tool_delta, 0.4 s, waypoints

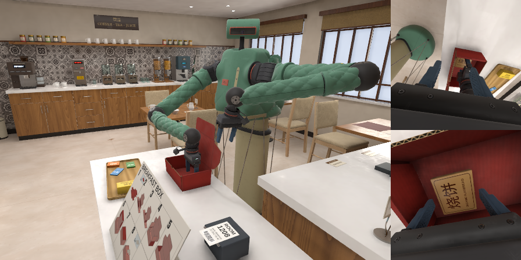R -16 605 1171, 0 100 -1, -42 0 91, 94. L 139 374 1064, -17 97 15, -90 -9 -42, 60. Base. Camera 1499, 0 29 96, 100 0 0

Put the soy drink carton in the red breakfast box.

R536506423500500501496 L500500500 B500500500
